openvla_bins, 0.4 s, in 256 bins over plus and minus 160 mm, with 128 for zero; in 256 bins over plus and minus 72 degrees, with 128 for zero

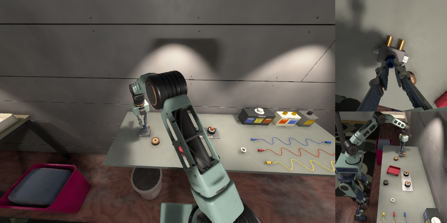R -170 92 789, 0 77 64, 86 -32 39, 15. Base. Camera 686, 0 -76 -65

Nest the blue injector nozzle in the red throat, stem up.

129 131 130 128 128 128 0 128 128 128
